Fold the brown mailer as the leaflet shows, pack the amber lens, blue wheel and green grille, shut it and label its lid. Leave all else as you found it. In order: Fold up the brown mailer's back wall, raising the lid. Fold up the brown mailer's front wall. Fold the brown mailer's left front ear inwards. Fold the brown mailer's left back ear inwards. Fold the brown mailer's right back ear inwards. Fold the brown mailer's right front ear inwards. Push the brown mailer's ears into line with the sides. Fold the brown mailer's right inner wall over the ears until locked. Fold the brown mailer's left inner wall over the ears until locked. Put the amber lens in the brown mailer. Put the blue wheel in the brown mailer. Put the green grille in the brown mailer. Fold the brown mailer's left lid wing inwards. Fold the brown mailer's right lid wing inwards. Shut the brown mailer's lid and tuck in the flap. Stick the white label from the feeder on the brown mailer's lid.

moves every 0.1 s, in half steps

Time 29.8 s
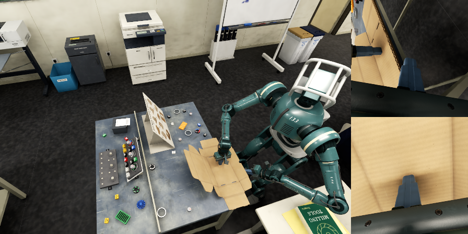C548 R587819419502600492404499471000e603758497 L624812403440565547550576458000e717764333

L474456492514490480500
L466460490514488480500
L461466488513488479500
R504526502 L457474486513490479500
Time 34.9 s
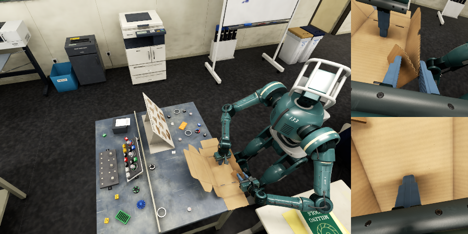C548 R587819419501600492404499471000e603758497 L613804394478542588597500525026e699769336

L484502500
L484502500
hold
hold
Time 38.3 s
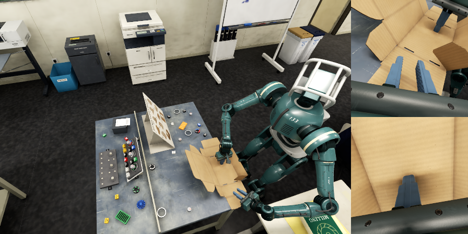C548 R590819420502600492406499467000e603758498 L597804363445547569578500562025e701765332

L413514435499460498500
L408518445499472498500e437510516
L403522457500484500500e413510525
L399528466
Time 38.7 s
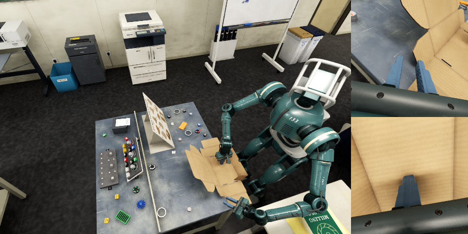C548 R590819420502600492406499467000e603758498 L579807350432547556563500578025e688768336

L403526496
L415518538
L452510553501504502540
L502500538504510507540
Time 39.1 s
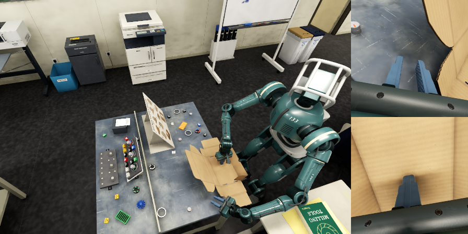C548 R590819420502600492406499467000e603758498 L563811355432546557564500577030e670768345

L540494516509516511540
L553490508512520512540
L554492513514522513540
L551490516517524513538
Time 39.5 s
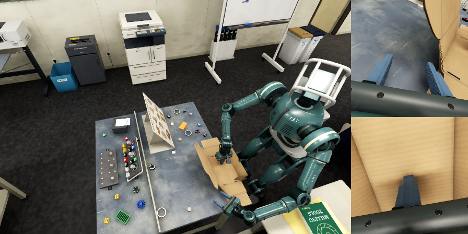C548 R590819420502600492406499467000e603758498 L572809358436536568573500568066e676771344

L538490526516524512500
L516490544513520511500
L495492556512516509500
L481496559510512506500
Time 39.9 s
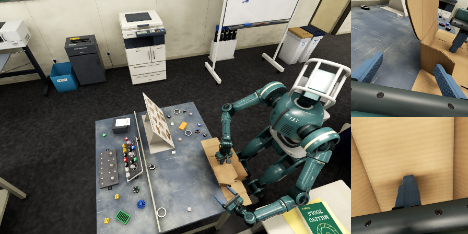C548 R590819420502600492406499467000e603758498 L577806366445523580582500557095e675773347

L475496556506510503500
L475494552505510504500
L484494540505510504460
L499498526503512501460
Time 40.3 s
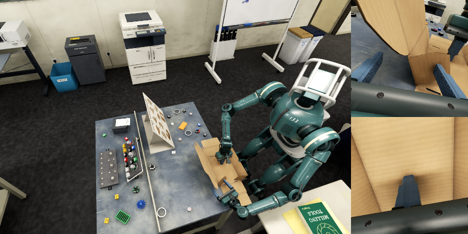C548 R590819420502600492406499467000e603758498 L573805377451518585587501550095e668774352

L508500514502512499460
L510500510500512500460
L512502512500512500460
L512502512500514500460
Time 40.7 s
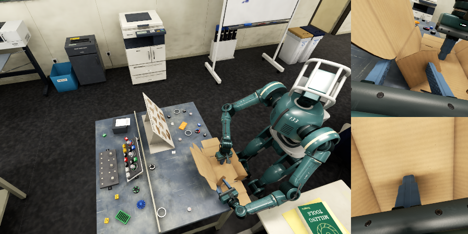C548 R590819420502600492406499467000e603758498 L575805380459517589591500542060e666773353

L512500512500514500460
L513502514499514498460
L514504515499514498466
L513502514500514500500
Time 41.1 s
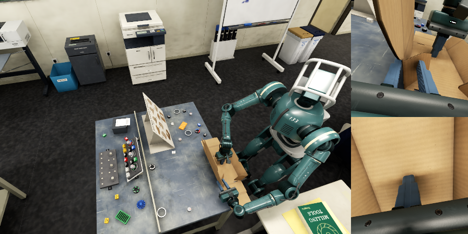C548 R590819420502600492406499467000e603758498 L578804382468518593595500533024e663771353

L509500511502510499500
hold
L499502503500502500500
hold
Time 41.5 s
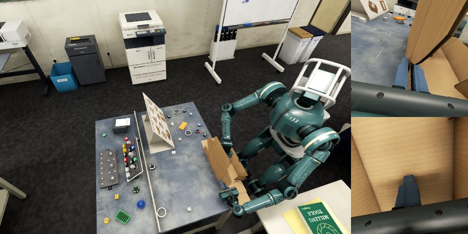C548 R590819420502600492406499467000e603758498 L579804383472518594596500528007e662771354

L498502501500500500497
L498502501502500499528
hold
hold
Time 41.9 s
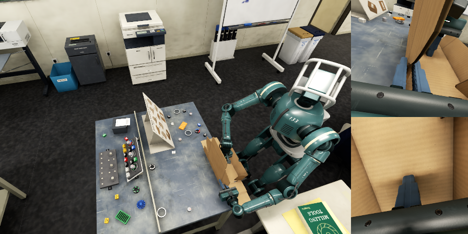C548 R590819420502600492406499467000e603758498 L579804383473517595596500528016e661770354

hold
hold
hold
L501500486495496499497e517498481
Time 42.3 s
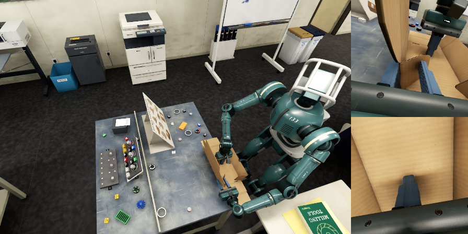C548 R590819420502600492406499467000e603758498 L579804384473517595596500528036e662770354

L507500461489488497500e542500461
L519494445480482493500e572500444
L534480450472482488500
L543466463467484487504
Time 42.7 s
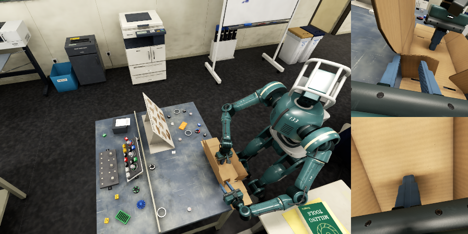C548 R590819420502600492406500467000e603758498 L583802375464531588593500538033e675770344

L548460484463490484500
L549456504458498483500
L543458526458508483500
L532466539458514483500
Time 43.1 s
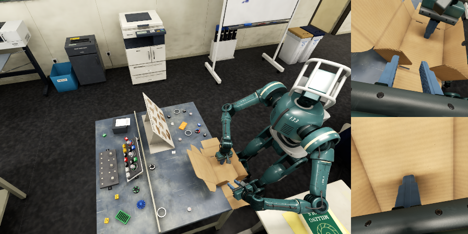C548 R590819420502600492406499467000e603758498 L594793375467560573592501540040e687761331

L524476546458516483500
R503520505 L518486547458516483500
R497496511 L509500548458512483500
R488468523498500497525e488482528 L501512550456508484500
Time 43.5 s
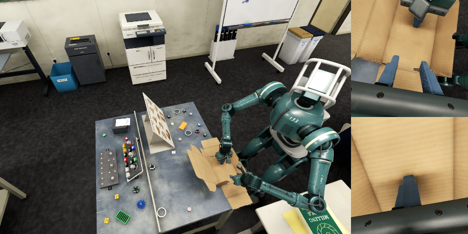C548 R590818421503600492406500467000e603758499 L598790385483583553595500530040e678755331

R475436537488500495500e483472558 L495524551454506485500
R469424550478502494500 L492534551454502485500
R464444562466504490500 L487548549455500487500
R466468568456504484500 L487556545459500489500
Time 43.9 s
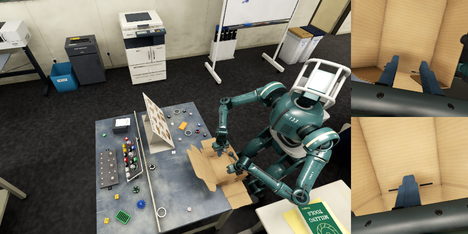C548 R584805431507597478405500468000e601754515 L596797396493597523596500529040e661755340

R467484570452504484500 L491558536470500492500
R467490566450506485500 L494556522484500496500
R466496561450508485500 L499552510494500497500
R465502560453508486500 L500550504
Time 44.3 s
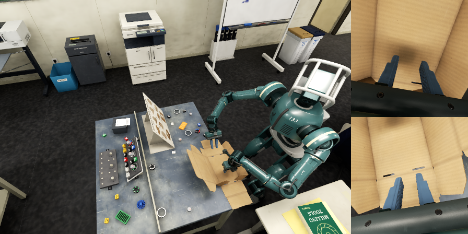C548 R577803445516582444404500472025e611757537 L595809401498600508596500529040e654758349

R463508556452508489500 L499546503
R465512548455510489500 L499544503e504510507
R471512538463508492500 L500542504
R478508526474506494500 L499536503
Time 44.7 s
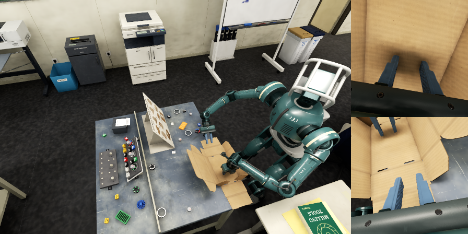C548 R570804455517558421402500479025e619762544 L594817401498600508596500529039e655760351

R489506513486502496500 L501528502
hold
R499504498500500500500
hold
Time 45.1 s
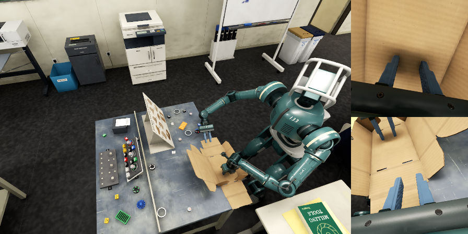C548 R569805457517553417402500480025e620763544 L594817401497600508596500529039e654760351

hold
R488502500499510498500 L503526501502502499500
R478504499497522499500
R472506500496534500500
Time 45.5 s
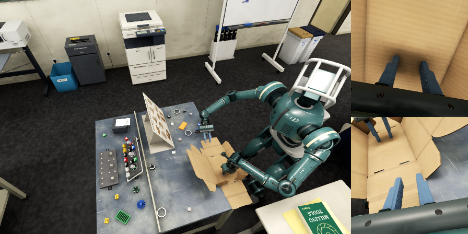C548 R567805457511552415401500488025e622764545 L594817401497600507596501529039e654760351

R466506501493540500500
R461508500493544500500
R451508496493544500500e510502510
R434514490496536500500
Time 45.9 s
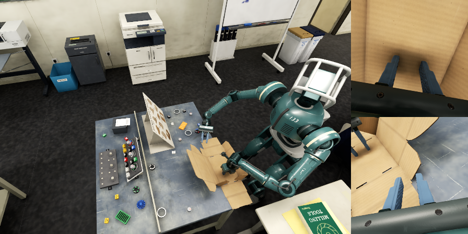C548 R559806457484548414402500518025e626765549 L594817401497600507596501529039e654761351

R416520482497528499500
R407528471
R411528459500506500540
R444518435498500501540
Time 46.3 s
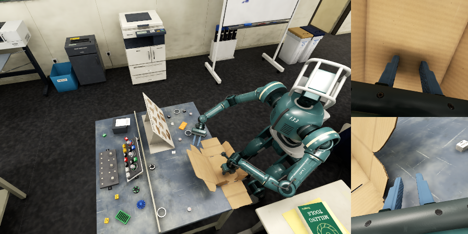C548 R541811451473547416405501530027e618768534 L594817402497600507596501529039e654761351

R484510424498498501540
R518502455494490501540
R538496501489484504540
R548494523484480505537
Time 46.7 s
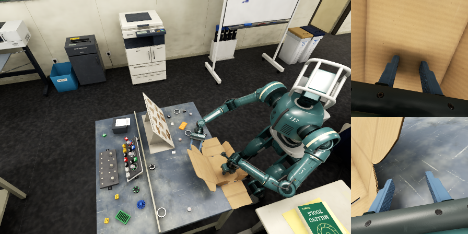C548 R543811442478542412403500525063e618771528 L594817402497600507596501529039e654761351

R550492522483480503500
R549492513480478502500
R546490503480476502500
R539492480482478501500
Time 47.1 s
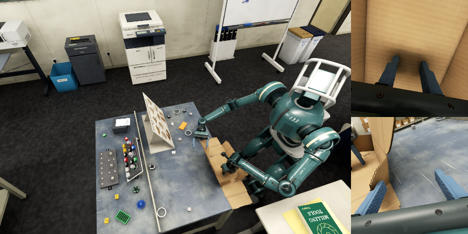C548 R553809446491529405400500509091e623774531 L594817402497600507596501529039e654761351

R529492458487482501500
R519496445489486502500
R510498441491490501500
R508496442493490500500
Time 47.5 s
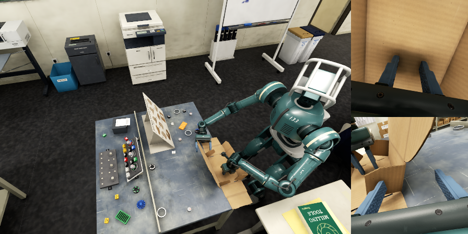C548 R558807436502520402400500498091e621776523 L594817402497600507596501529039e654761351

R506494450495490499460
R510496469496490498460
R513500486497490499460
R513502495500488500460
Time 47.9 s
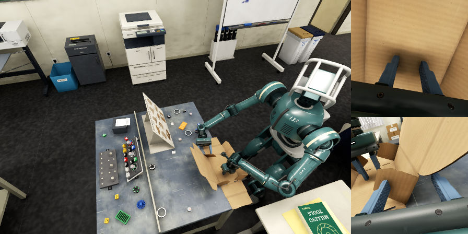C548 R561806429509517402400500491071e619776517 L594817402497600507596501529039e654761351

R514502496500486500460
R513502495500486500460e485488495
R515502494500486500460e488490495
R518502494502486499463e491492492
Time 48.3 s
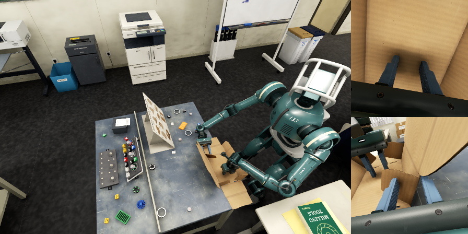C548 R564805429519517403402500481036e616774515 L594817402497600507596501529039e654761351

R518504494502486499500
R515502494500486500500
R515502494500488500500
R509502495
